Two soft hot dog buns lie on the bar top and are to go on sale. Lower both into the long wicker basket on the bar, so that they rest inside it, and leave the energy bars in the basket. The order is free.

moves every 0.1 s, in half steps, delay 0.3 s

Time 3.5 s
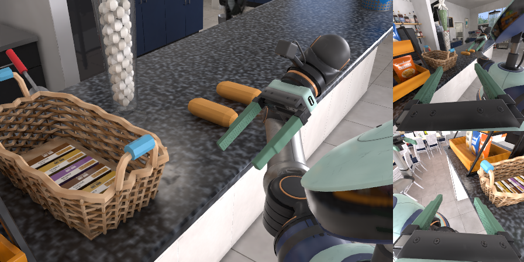C532 R516590378433549445446518582080e550617454 L493576288497507600600499503080e505642221

hold
R501494508
R503484520501502498500
R506474544502510494500
R505468568503522485500
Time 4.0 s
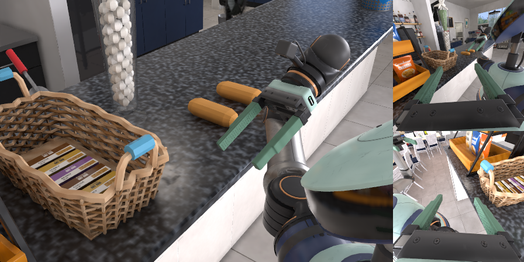C532 R516590378433549445446518582080e550617454 L493576288497507600600499503080e505642221

R505472585506532477500
R503484596510542473500
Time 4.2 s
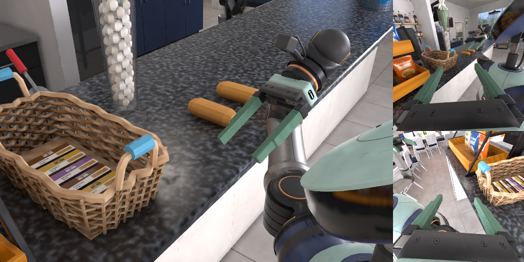C532 R516587381432550446447518583080e551616454 L493576288497507600600499503080e505642221

R501498597509546470500e575462468
R500508599509546470500e586464456
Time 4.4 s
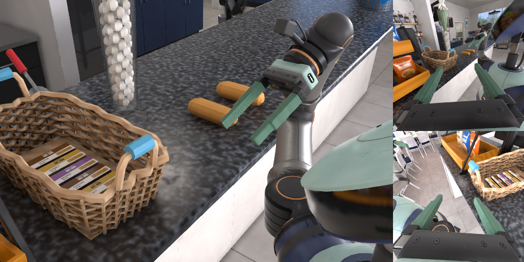C532 R517584389431556453457520588080e557614453 L493576289497507600600499503080e505642221

R500516599509548470500e573468457
R499522598509548470500e552468461
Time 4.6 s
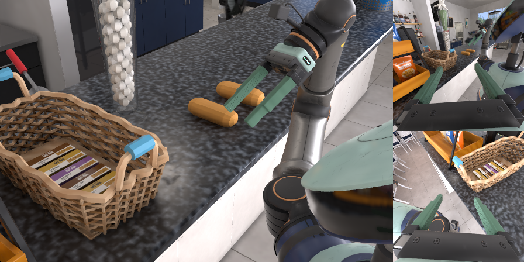C532 R517583397431562463469520593080e565609450 L493576288497507600600499503080e505642221

R499526598511546468500e544462460
R499530598511546468500e540460458
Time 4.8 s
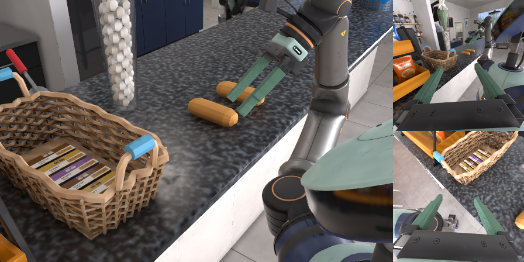C532 R517584410435573480492520598080e574606445 L493576288497507600600499503080e505642221

R501532597512548469500e528458461
R500532596512548469500e512456469
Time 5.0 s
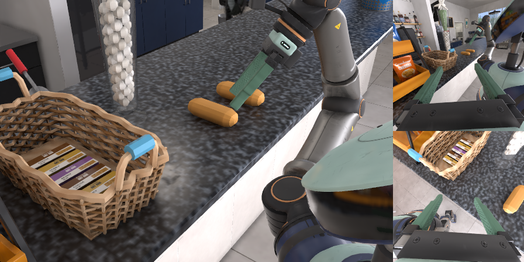C532 R517586420441581493511516598080e580602441 L493576288497507600600499503080e505643221

R500532596511546471500e498460482
R499534598509542474500
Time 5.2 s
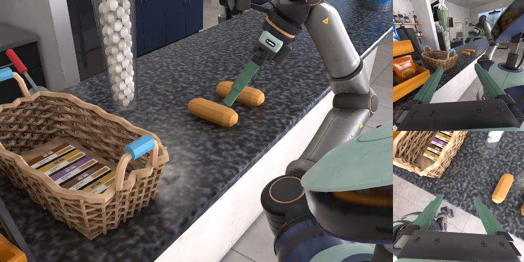C532 R517589431451587505529511595080e584598437 L493576288497507600600499503080e505642221

R496536598506530482500
R492538600504514491500
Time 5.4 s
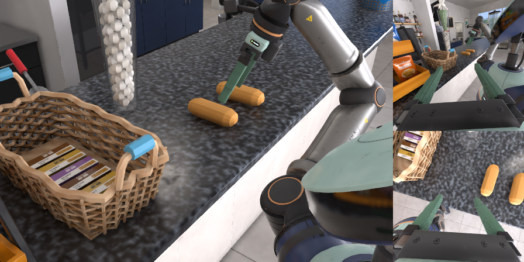C532 R517593441464592516546503589080e585593434 L493576288497507600600499503080e505642221

R488540595502504497500
R487540587503502500500
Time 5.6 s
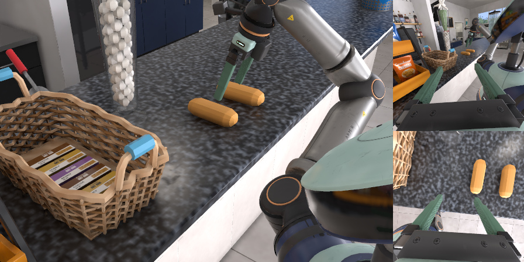C532 R517596451475594523558496581080e584590433 L493576288497507600600499503080e505642221

R487534569
R489524546
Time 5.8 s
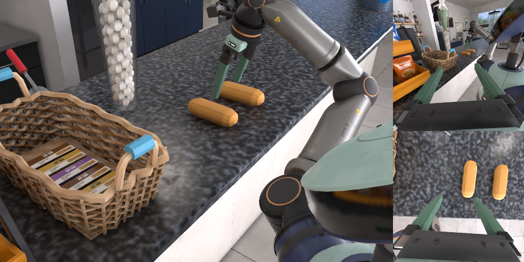C532 R516600462478595524561494579080e582590435 L493576288497507600600499503080e505642221

R494514525
R497506510
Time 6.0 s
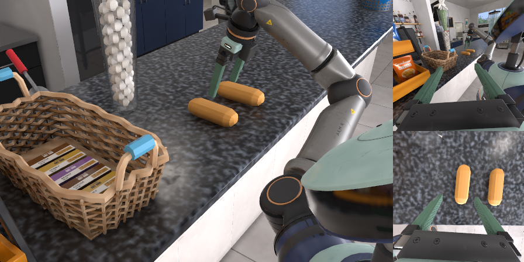C532 R515604471479595525562494579080e580593438 L493576289497507600600499503080e505642221

R499502502
hold
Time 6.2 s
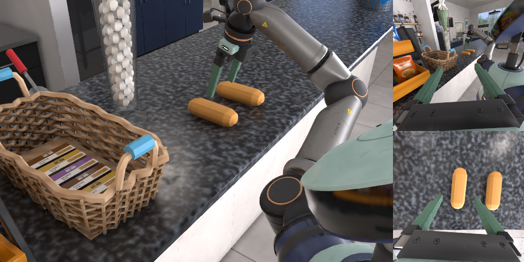C532 R514607475478594525562493579080e579594439 L493576288497507600600499503080e505642221

hold
R497508500
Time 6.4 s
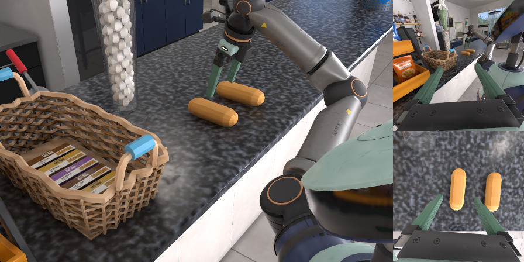C532 R514607475478594525561493579080e579595439 L493576288497507600600499503080e505642221

R495522504
R490540507
R486558512
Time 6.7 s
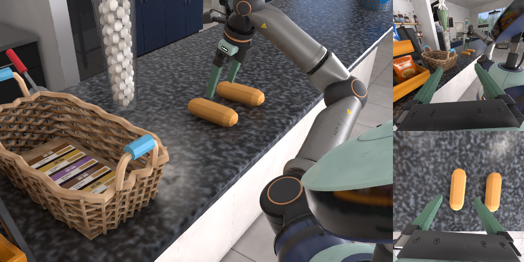C532 R514607475478594525561493579080e579595439 L493576288497507600600499503080e505642221

R486566512
R488564513
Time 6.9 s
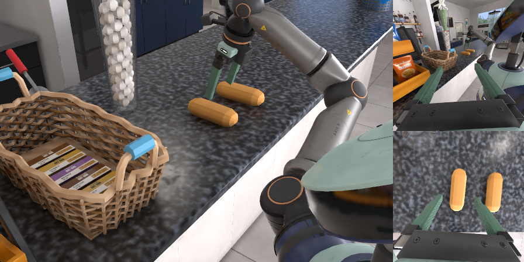C532 R514609476478594525561493579080e579596439 L493576288497507600600499503080e505642221

R489550512
R491534509500500500466
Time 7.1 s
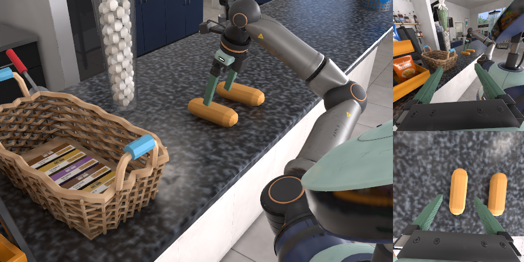C532 R512615477478594525561493579080e580599440 L493576288497507600600499503080e505642221

R495522504
R498512503
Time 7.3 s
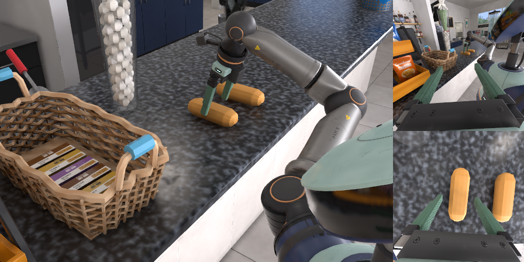C532 R511623479478594525562493578080e581602441 L493576288497507600600499503080e505642221

R500506503
hold
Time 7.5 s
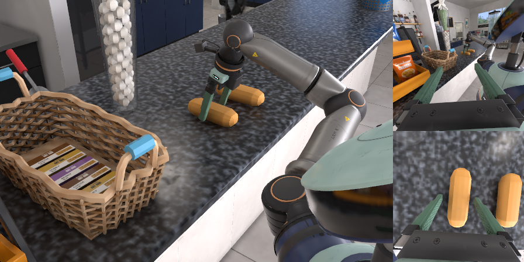C532 R510626479478594525562493578080e581604441 L493576288497507600600499503080e505642221

R500500500
hold
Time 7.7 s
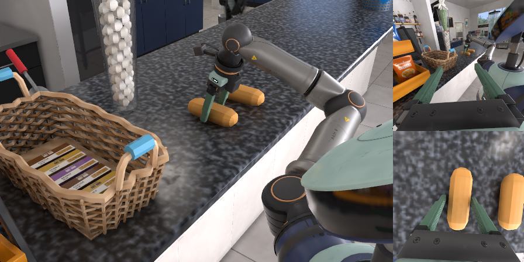C532 R510628480478594525562493578058e581604441 L493576288497507600600499503080e505642221

hold
R501488498
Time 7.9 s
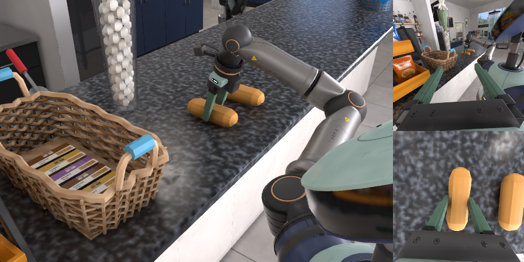C532 R510628480478594525562493578046e581604441 L493576288497507600600499503080e505642221

R504470495
R506446492
R507422487
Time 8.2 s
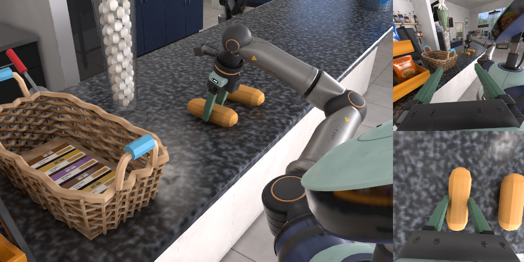C532 R510628480478594525562493578046e581604441 L493576288497507600600499503080e505642221

R501414478e474460501
R489416467
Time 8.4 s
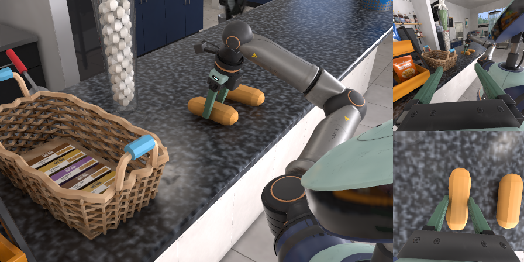C532 R510625480478594525562493578046e581603441 L493576289497507600600499503080e505642221

R481438464
R479464468500502500500
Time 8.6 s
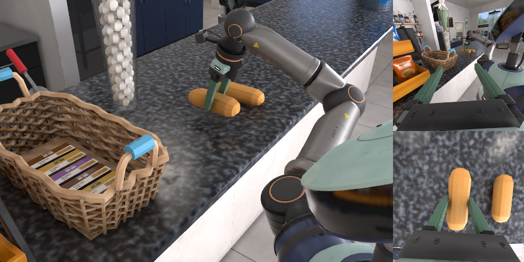C532 R511617478478594525562493578046e579599441 L493576289497507600600499503080e505642221

R484484478e494476491
R493496493500500500500
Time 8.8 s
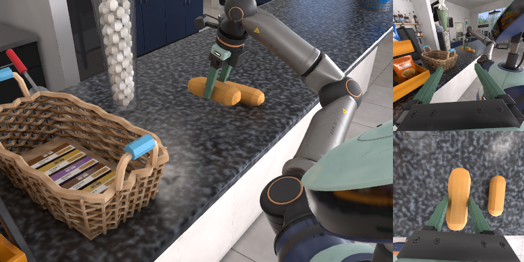C532 R510610476478594525561493579046e576594441 L493576288497507600600499503080e505642221

hold
hold
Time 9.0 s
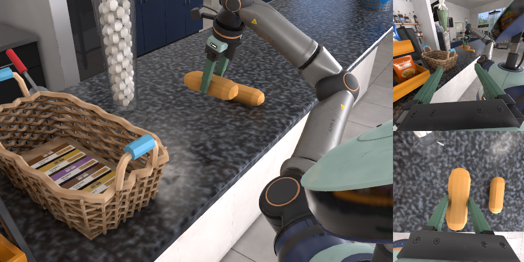C532 R508603471479594525562493578046e574591440 L493576288497507600600499503080e505642221

R497500498
R488496486
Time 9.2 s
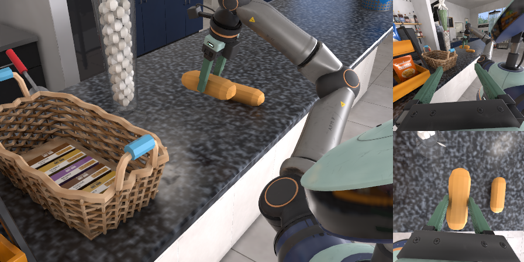C532 R507603470479594526562493578046e574589439 L493576288497507600600499503080e505642221

R474492474
R457486457499500502500
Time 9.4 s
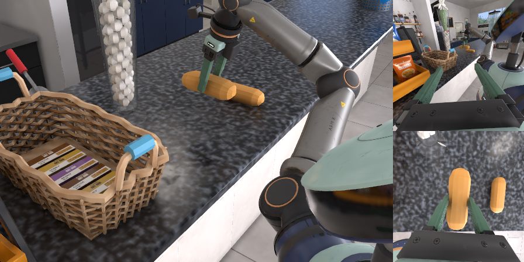C532 R507603470479594525562493578046e574589439 L493576288497507600600499503080e505642221

R442480441
R431478428496500502500
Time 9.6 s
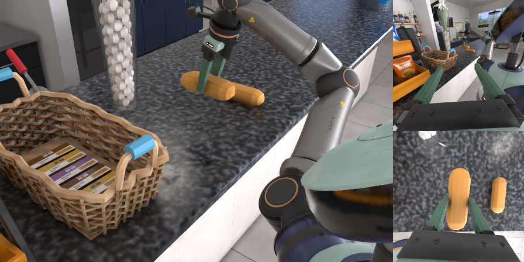C532 R506603470479594525562493578046e573589439 L493576289497507600600499503080e505642221

R428478426494502505500
R428478426494502505500
